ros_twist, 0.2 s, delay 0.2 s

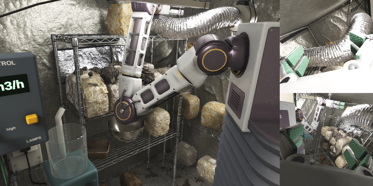R 371 -86 706, -15 99 -7, 99 15 -6, 112. L 407 385 820, 90 -43 3, -43 -90 -13, 112. Camera -592 393 739, 94 12 -32, 14 -99 1

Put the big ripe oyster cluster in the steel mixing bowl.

right_twist: {linear: {x: 0.000, y: -0.003, z: 0.002}, angular: {x: 0.00, y: 0.00, z: 0.00}}
right_gripper: {position: 0.112}
left_twist: {linear: {x: 0.085, y: 0.111, z: -0.018}, angular: {x: -0.27, y: -0.44, z: 0.45}}
left_gripper: {position: 0.112}
